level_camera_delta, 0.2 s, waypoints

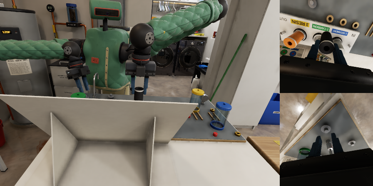R -281 343 730, 26 95 -15, 48 0 88, 28. L 12 251 548, 1 100 1, 100 -1 2, 37. Base. Camera 1314, 3 43 90, 100 -6 0

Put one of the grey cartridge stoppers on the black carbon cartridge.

R500500500 L481504473499500501463 B500500500
